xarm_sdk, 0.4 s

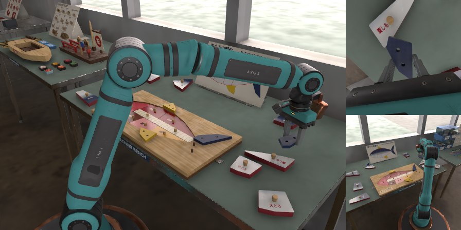R 572 -573 67, 0 0 -100, 47 88 0, 45. Base. Camera -371 -709 663, 72 49 -49, 55 -83 -3
arm.set_servo_cartesian([571.7, -572.5, 67.3, 179.8, -0.1, 151.9])
arm.set_gripper_position(345)
base.move(0.0, 0.0, 0.0)

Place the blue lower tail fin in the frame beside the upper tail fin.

arm.set_servo_cartesian([506.1, -478.0, 69.2, 180.0, 0.0, 107.9])
arm.set_gripper_position(270)
base.move(0.2, -0.1, 0.0)
